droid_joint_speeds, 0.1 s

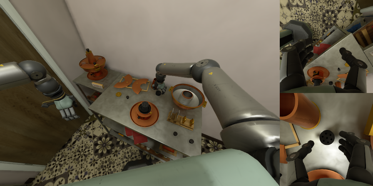R joints 89 21 -127 55 -53 4 -105, 716 -301 66, 23 -16 -96, -57 -82 0, 69, tips 0 -44 145, 23 43 147, 0 43 146, -23 43 146. L joints 112 56 -121 107 -75 8 -33, 503 340 210, 0 0 -100, 99 16 0, 74, tips 0 47 145, 23 -44 146, 0 -45 147, -23 -45 147. Torso joints 805. Base. Head -10 48. Camera 134 -13 729, 65 -11 -75, -17 -99 0

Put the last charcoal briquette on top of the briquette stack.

[-0.16, -0.11, -0.04, -0.32, 0.10, 0.10, -0.10, 0.45, 0.000, 0.000, 0.000, 0.000, 0.000, 0.000, 0.000, 0.000, 0.000, 0.000, 0.000, 0.000, 0.00, 0.00, 0.00, -0.01, 0.00, 0.00, 0.00, 0.41, 0.000, 0.000, 0.000, 0.000, 0.000, 0.000, 0.000, 0.000, 0.000, 0.000, 0.000, 0.000, -0.001, 0.000, 0.000, 0.00, 0.00, 0.00]
